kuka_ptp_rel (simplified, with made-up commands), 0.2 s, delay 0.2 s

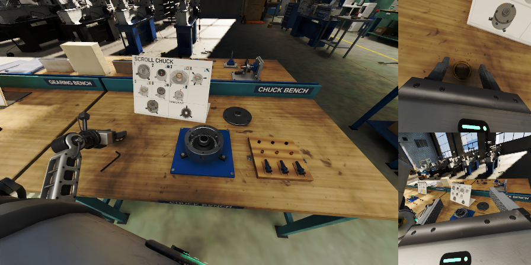R joints 36 63 52 124 -60 88 11, 259 -302 553, 68 73 -7, 73 -69 1, 110. L joints -14 19 42 105 -135 56 -25, 393 530 39, 79 17 -59, 21 -98 0, 69. Torso joints 481. Base. Head 19 47. Camera 115 26 493, 65 22 -73, 32 -95 0

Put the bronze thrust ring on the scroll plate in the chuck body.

L: PTP_REL {A1 -0.08, A2 -0.28, A3 -0.35, A4 -1.14, A5 0.34, A6 -1.19, A7 -0.95}
